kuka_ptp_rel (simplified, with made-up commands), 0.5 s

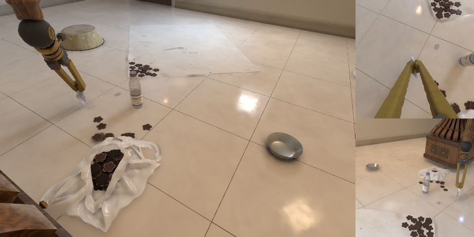R joints -38 84 97 3 -27 0, 718 531 123, 36 25 -90, 56 -83 0, 1. Camera 277 -280 632, 65 38 -66, 53 -85 2

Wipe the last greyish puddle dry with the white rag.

PTP_REL {A1 7.19, A2 0.44, A3 -5.02, A4 -2.46, A5 3.64, A6 -0.95}
GRIP(0.0)
